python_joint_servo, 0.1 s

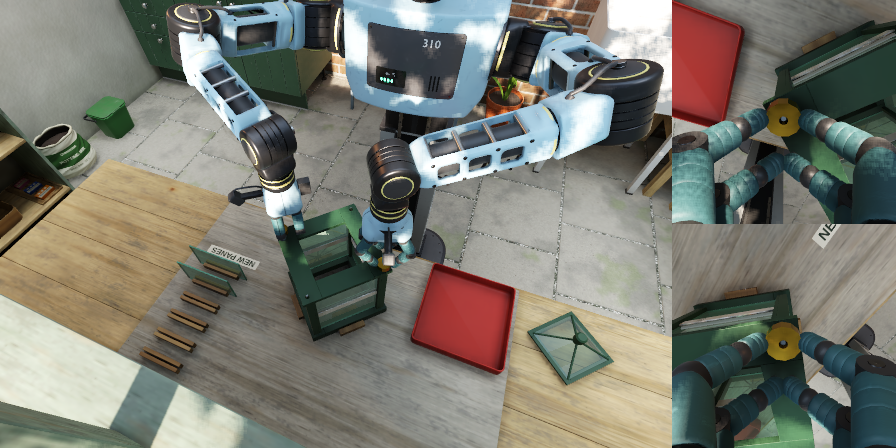R joints 107 37 -108 98 -77 81 24, 485 -141 221, 0 0 -100, -83 -56 0, 19, tips 19 -18 130, 19 17 131, -19 5 127, -19 -7 127. L joints 109 21 -110 90 -72 78 -11, 486 55 222, 0 0 -100, 28 -96 0, 20, tips 18 17 130, 19 -18 130, -19 -6 127, -19 6 126. Torso joints 773. Camera 846 125 810, -54 -25 -80, -35 93 -5
right.servo_j([1.871, 0.649, -1.878, 1.711, -1.352, 1.422, 0.412])
right.gripper.move(0.019)
right.move_thumb(0.019, -0.018, 0.130)
right.move_index(0.019, 0.017, 0.131)
right.move_middle(-0.019, 0.005, 0.127)
right.move_ring(-0.019, -0.007, 0.127)
left.servo_j([1.899, 0.373, -1.914, 1.563, -1.257, 1.364, -0.183])
left.gripper.move(0.020)
left.move_thumb(0.018, 0.017, 0.130)
left.move_index(0.019, -0.018, 0.130)
left.move_middle(-0.019, -0.006, 0.127)
left.move_ring(-0.019, 0.006, 0.126)
torso.move(0.773)

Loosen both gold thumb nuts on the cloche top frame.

right.servo_j([1.857, 0.706, -1.854, 1.758, -1.371, 1.436, -0.295])
right.gripper.move(0.005)
right.move_thumb(0.019, -0.006, 0.126)
right.move_index(0.019, -0.004, 0.123)
right.move_middle(-0.019, -0.002, 0.124)
right.move_ring(-0.019, 0.001, 0.124)
left.servo_j([1.942, 0.309, -1.979, 1.503, -1.185, 1.323, 0.492])
left.gripper.move(0.005)
left.move_thumb(0.018, 0.006, 0.126)
left.move_index(0.019, -0.001, 0.123)
left.move_middle(-0.019, 0.000, 0.123)
left.move_ring(-0.019, 0.000, 0.123)
